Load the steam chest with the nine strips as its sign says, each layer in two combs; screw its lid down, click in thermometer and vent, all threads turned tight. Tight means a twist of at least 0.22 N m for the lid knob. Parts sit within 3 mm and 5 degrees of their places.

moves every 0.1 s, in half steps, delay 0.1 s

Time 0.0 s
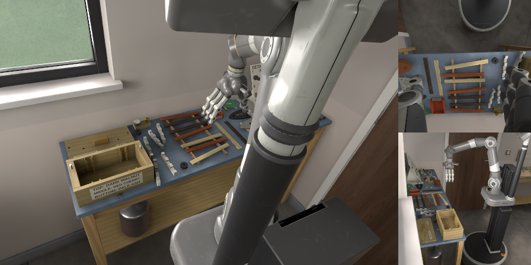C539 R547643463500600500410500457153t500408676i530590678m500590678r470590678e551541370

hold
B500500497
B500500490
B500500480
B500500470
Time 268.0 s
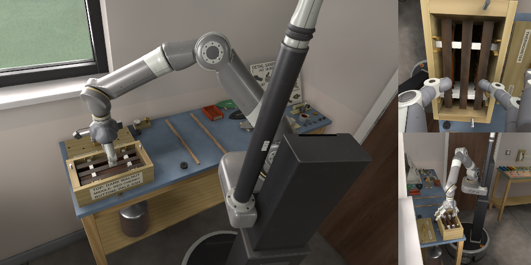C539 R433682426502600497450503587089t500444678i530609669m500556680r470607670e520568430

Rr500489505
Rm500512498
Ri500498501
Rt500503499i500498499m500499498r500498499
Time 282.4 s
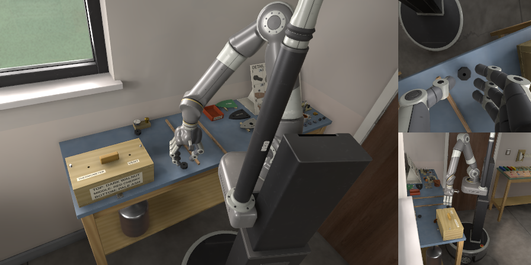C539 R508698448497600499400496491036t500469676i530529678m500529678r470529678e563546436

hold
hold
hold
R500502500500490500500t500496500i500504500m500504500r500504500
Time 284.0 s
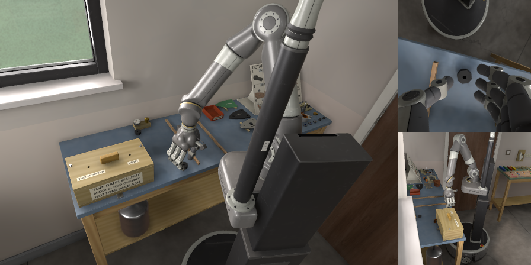C539 R508702448498600497428497430044t500465676i530532678m500533678r470532678e563550445

R498524501501484502500
R500530500
R500530500
R502518499
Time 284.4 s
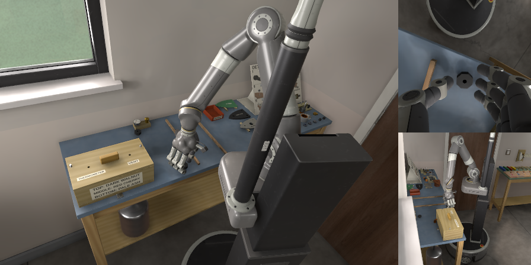C539 R508709448498600497436496423044t500465676i530532678m500533678r470532678e558554449

R500504500500500500500
hold
hold
Rt500504500i500495500m500496500r500496500
Ri500494500m500495500r500495500
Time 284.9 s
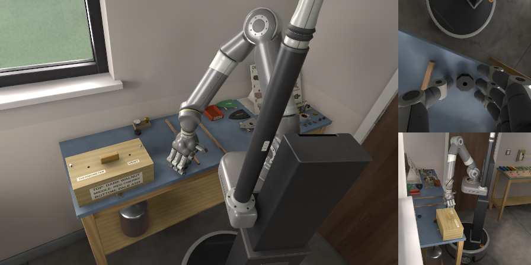C539 R508709448498600497436496423044t500466676i530532678m500533678r470532678e558554450

Rt500504500r500495500
Rt500504500i500494500m500495500r500495500
Rt500504500m500495500r500495500
Rt500504500
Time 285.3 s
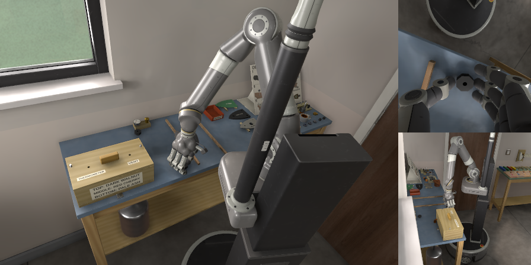C539 R508709448498600497436496423035t500470676i530526678m500528678r470527678e558554450

Rt500499500i500499500m500501500r500501500
Rt500502499i500498499m500499499r500500499
Rt500505498i500497499m500497499r500499499
Rt500507498i500496499m500496499r500497499
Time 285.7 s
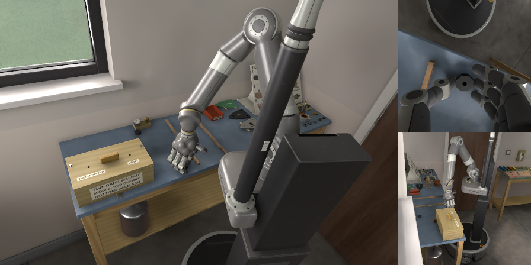C539 R508709448498600497436496423032t500471675i530523678m500526678r470525678e558554450

hold
R500492500m500495499r500497500
R500482500t500505499m500494499
R502470499i500499499
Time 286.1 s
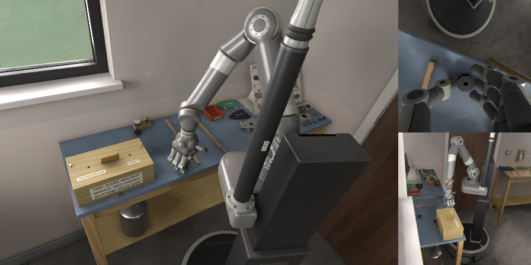C539 R508708448498600497436496423030t500474675i530520677m500527678r470522677e558554449

R502462499m500493498r500499500
R501460502i500498500m500492498r500499500
R501462502
R500476500
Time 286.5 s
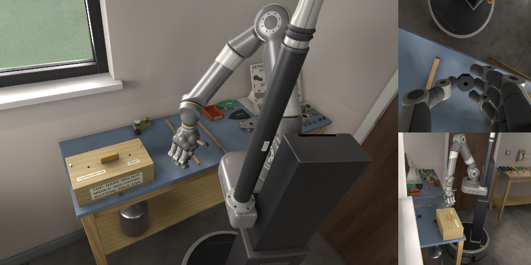C539 R508700449498600498436497423029t500474675i530519677m500527678r470521677e564550445

Rt500505499r500499500
hold
hold
R500476500
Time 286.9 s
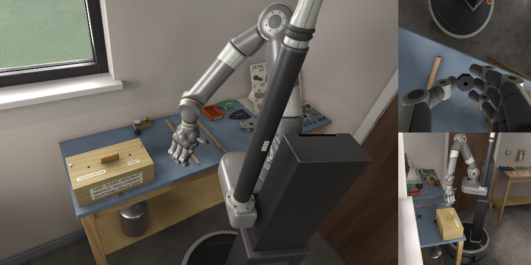C539 R508698448498600497436496423029t500474675i530518677m500527678r470520677e566548444

R498448501
R492424498500498500500
R478412494500492500500
R453414484499484498500
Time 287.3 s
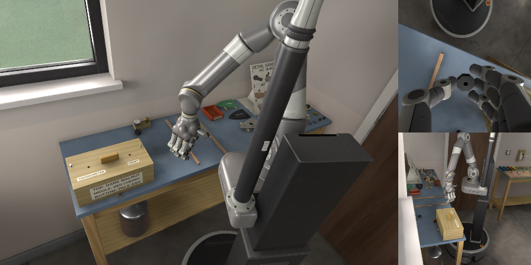C539 R506685448497600498437497422029t500474675i530518677m500527678r470520677e572544437

R427428478499476498500
R406454473501470497500
R397478469501468497500
R392494468499466498500
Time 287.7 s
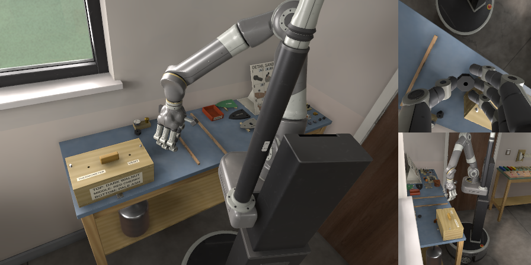C539 R490672443499600498453498412029t500474675i530518677m500527678r470520677e571543434

R392498468499466498500
R393500467499466498500m500491498
R393500467500464500500
R394500468500464500500
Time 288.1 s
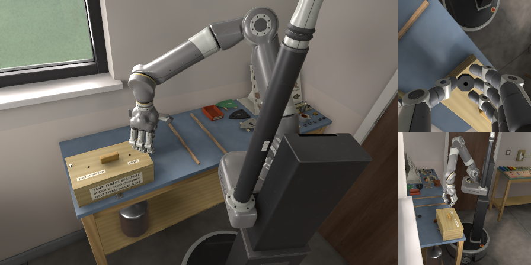C539 R463672435503600497481498402029t500474675i530518677m500526678r470520677e548556447

R394500468500466500500
R392500468498466501500
R393500467498466501500
R394500468500466500500
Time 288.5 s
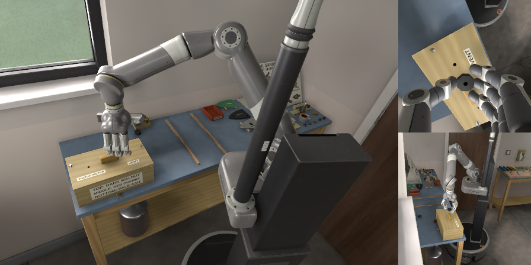C539 R442672429504600497504497400029t500474675i530518677m500526679r470520677e533566447

R394500468500466500500
R400500470498468501500
R407500471498470501500
R421500476498474501500
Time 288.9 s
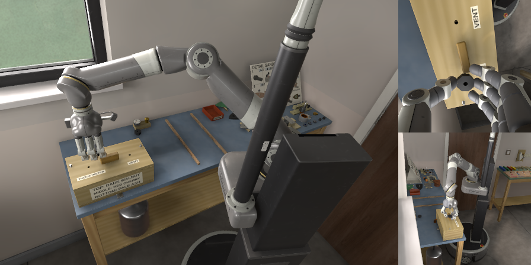C539 R420672422507600497529495404029t500474675i530518677m500526679r470520677e514582440

R435504481500480500500
R444506485501482502500
R447506486499484503500
R455514488499486503500
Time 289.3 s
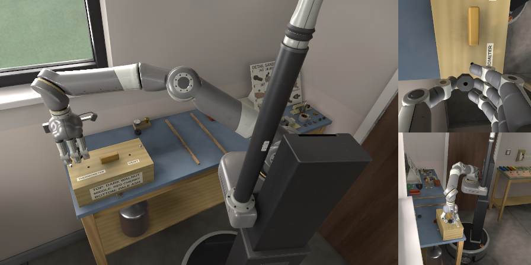C539 R406673417508600497544494410029t500474675i530518677m500526679r470520677e500597428

R465526489500488500500
R479518495
R492506498
hold
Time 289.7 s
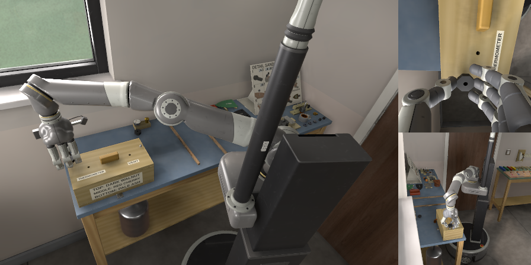C539 R400677416508600497550494413029t500474675i530518677m500526679r470520677e493613416

R501498502501500502500
hold
hold
hold
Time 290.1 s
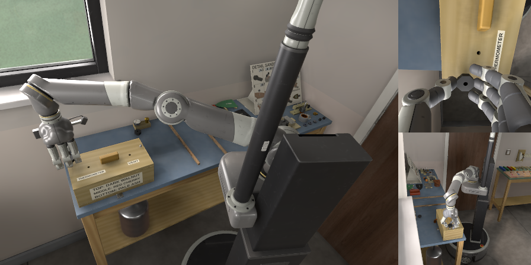C539 R400677416508600498550494414029t500474675i530518677m500526679r470520677e493612416

hold
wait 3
R500506500499500498500
R500516500497498499500
R499520498
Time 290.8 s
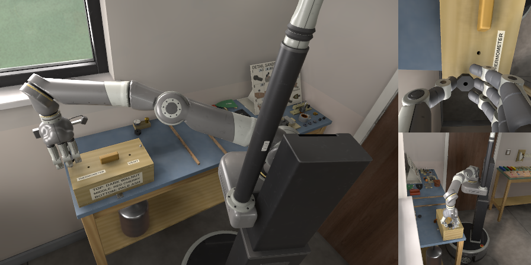C539 R400677416508600497550494413029t500474675i530518677m500526679r470520677e493614416

R501514502
hold
Rt500505499i500499500r500499500
Rm500490497
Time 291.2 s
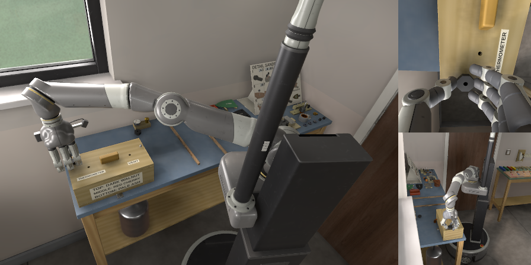C539 R400681416508600496551493414029t500474675i530518677m500526679r470520677e493614417

R501500502t500504499
Rm500492497r500501500
R501500502500506500500t500502500i500501500m500493498
R501500502500536500500t500501500i500502501r500502501
R501500502500566500500m500493499
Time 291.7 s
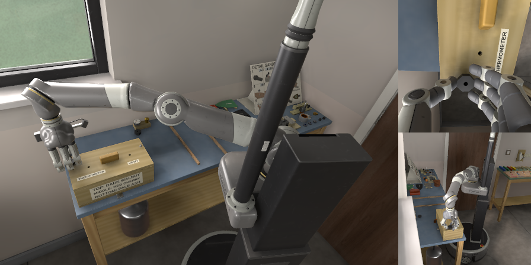C539 R400681416508600496549493413029t500474675i530517677m500527678r470519677e493614417

R504500503500580500500i500501500e509468516
R504500503500586500500i500501500e512454509
R503500501500588500500t500501500m500494499e513450500
R503500501500590500500i500501500m500495499r500501500e515450490
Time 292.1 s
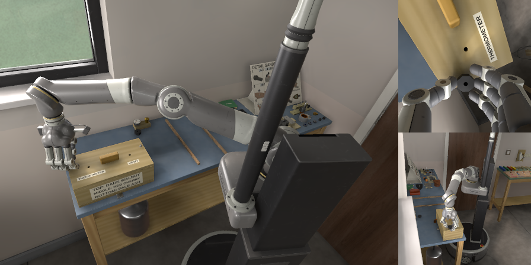C539 R400680416505600493495493400030t500474676i530518677m500527679r470521678e495607420

R503502501498592501500t500501500i500501500e515448478
R504502500498594501500e515448465
R504500500500594500500i500501500m500496499e513456452
R503500501500596500500
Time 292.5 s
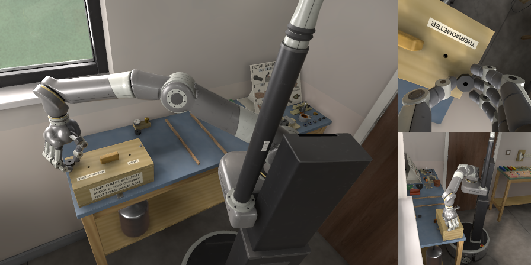C539 R400681416499600491432493427030t500473676i530519678m500527679r470522678e498596415

R502500499500594500500e513470466
R503498501500586500500m500495499
R502500499500554500500
R500500500501520502500t500502499
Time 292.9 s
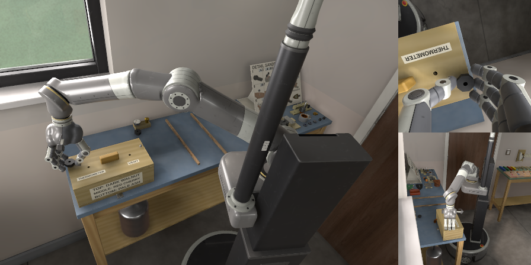C539 R401681416494600493401493488031t500473676i530520678m500527679r470522678e500590407

hold
hold
Rm500496499
Rt500501500m500499500
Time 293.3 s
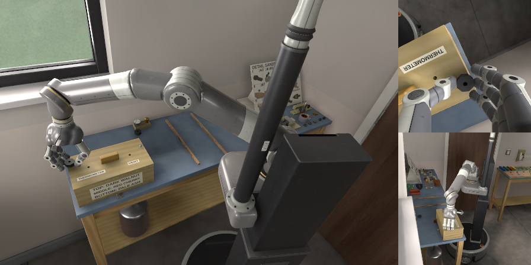C539 R400681416492600494400492496031t500473676i530520678m500526679r470522678e501589406

Rt500499500i500501500m500501500r500501500
Rt500498500i500503500m500502500r500503500
Rt500496500i500504500m500504500r500504500
Rt500495500i500505500m500505500r500505500
Rt500490500i500513500m500509499r500511500
Rt500493500m500506499r500510500
hold
